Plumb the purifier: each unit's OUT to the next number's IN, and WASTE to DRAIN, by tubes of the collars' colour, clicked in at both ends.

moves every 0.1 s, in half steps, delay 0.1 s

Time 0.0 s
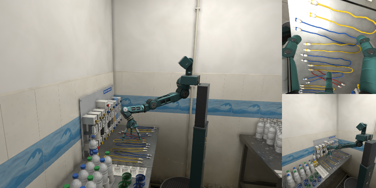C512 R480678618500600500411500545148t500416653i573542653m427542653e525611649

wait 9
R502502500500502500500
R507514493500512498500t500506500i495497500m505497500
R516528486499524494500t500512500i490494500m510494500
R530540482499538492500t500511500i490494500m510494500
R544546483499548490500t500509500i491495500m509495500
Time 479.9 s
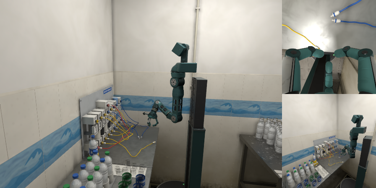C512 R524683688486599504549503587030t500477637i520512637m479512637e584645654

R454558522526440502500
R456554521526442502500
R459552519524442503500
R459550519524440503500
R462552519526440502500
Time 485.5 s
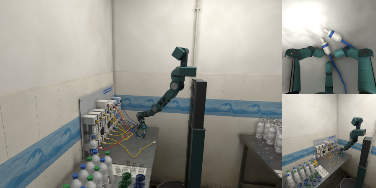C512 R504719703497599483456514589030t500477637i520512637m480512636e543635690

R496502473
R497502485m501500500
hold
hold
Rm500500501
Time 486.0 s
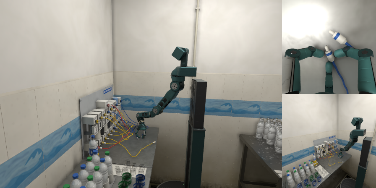C512 R504720700497599483456514589029t500477636i520512637m480511636e544637687

hold
hold
Rt500501500i498499500m501500501
Rt500505500i495497500m504498501
R499502498m504498500
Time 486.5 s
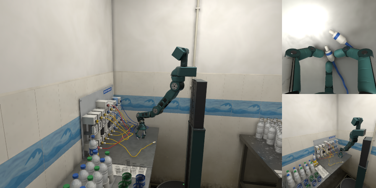C512 R504720700497599483456514589026t500479637i518511637m482511636e544637687

Rt500504500i495497500m504498500
Rt500501500i498499500m504498500
Rt500499500i500500499
Rt500502498i496498497m503498498
Rt500509494i486492491m511494492
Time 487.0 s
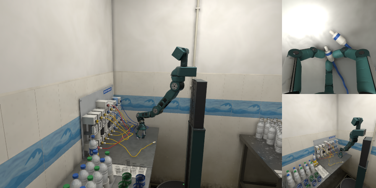C512 R504720700497599483456514589019t500481636i516509637m486508636e544637687

Rt500515489i479488483m518490484
Rt500516489i477486480m520488482
Rt500515490i476486480
Rm518490485
R500502500t500513490i475485481
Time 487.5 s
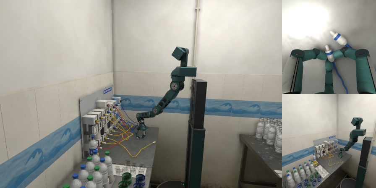C512 R504720700497599483456514589012t500488634i516509635m490506633e544637687

Rt500511492i477487484m516491488
R500502500t500509494i480488487m513493491
hold
R500502500t500509493i479488486m513492490
hold
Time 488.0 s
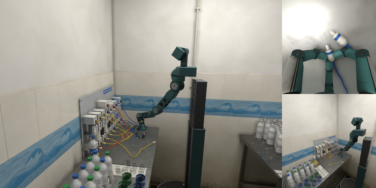C512 R504720700497599483456514589012t500488635i516510637m490506634e543636688

Rt500510492i477487484m515492489
Rt500512490i475486481m517490486
Rt500513489i473485479m518489484
Rt500514488i472484477m519489482
Rm519489483
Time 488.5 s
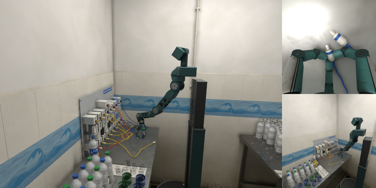C512 R504720700497599483457514589011t500489635i516509637m490505634e543636688

hold
hold
hold
hold
hold
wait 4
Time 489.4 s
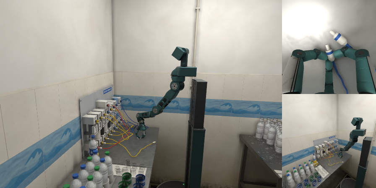C512 R504720700497599483457514589011t500489635i517510637m491505634e543636688

hold
hold
hold
hold
hold
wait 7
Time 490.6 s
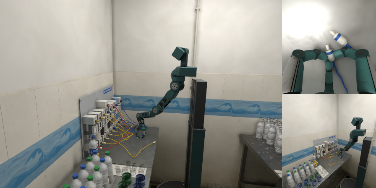C512 R504720700497599483457514589010t500489635i517510637m491505634e543636688

hold
hold
hold
hold
hold
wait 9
